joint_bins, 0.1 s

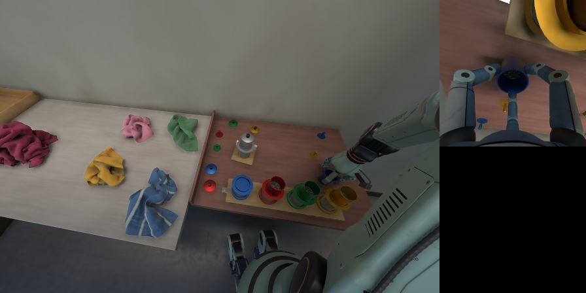R joints 44 17 118 12 38 -114, 277 -291 847, -1 0 -100, 49 87 0, 46, tips 0 -31 146, 27 16 146, -28 16 146. Torso joints 185. Base. Camera 52 203 1426, 59 -6 -80, -10 -100 0

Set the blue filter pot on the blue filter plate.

126 122 128 126 133 132 57 128 128 128 128 128 128 128 128 128 128 128 128 128
